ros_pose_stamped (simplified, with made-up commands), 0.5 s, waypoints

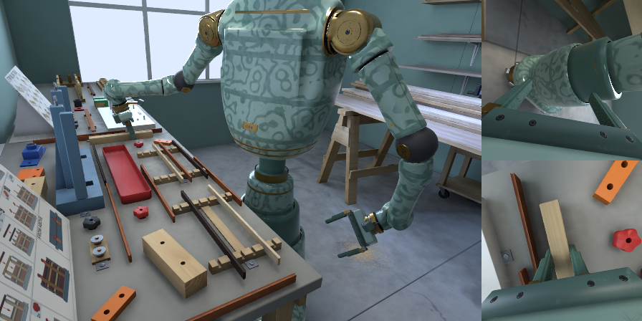R 183 -630 818, -25 9 -96, 34 94 0, 30. L -7 276 628, 30 -72 -62, -45 -68 58, 110. Base. Camera 855 539 1258, -72 -58 -39, -64 77 4
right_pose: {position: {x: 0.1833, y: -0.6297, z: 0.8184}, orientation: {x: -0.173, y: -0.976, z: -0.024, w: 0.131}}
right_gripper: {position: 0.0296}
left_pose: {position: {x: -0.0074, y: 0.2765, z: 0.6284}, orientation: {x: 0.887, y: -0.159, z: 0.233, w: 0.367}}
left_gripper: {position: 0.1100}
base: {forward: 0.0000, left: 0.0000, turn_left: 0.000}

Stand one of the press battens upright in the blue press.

right_pose: {position: {x: 0.1902, y: -0.6255, z: 0.8729}, orientation: {x: -0.174, y: -0.978, z: -0.018, w: 0.112}}
right_gripper: {position: 0.0000}
left_pose: {position: {x: -0.0074, y: 0.2765, z: 0.6285}, orientation: {x: 0.887, y: -0.159, z: 0.233, w: 0.367}}
base: {forward: 0.0001, left: 0.0001, turn_left: 0.000}
